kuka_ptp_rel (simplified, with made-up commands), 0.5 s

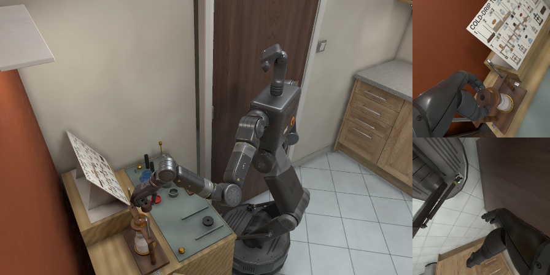R joints -15 8 -30 100 -16 -115 21, 92 -196 717, -81 -41 -42, 54 -26 -80, 96, tips 15 -12 123, 21 106 124, 4 106 125, -13 107 122, -28 104 102. L joints -14 55 66 93 49 -93 -3, 244 715 1082, 0 0 -100, -81 -58 0, 38, tips 15 -20 124, 24 -73 126, 6 -74 125, -10 -43 56, -22 -41 51. Torso joints 383. Base. Camera -422 1314 2055, 42 -68 -59, -85 -53 0

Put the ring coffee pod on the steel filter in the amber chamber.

R: PTP_REL {A1 -0.06, A2 0.03, A3 0.01, A4 0.06, A5 0.00, A6 0.03, A7 0.01}
L: PTP_REL {A1 2.23, A2 0.87, A3 -5.96, A4 -4.63, A5 -7.05, A6 4.87, A7 9.34}
L: GRIP(24.0)
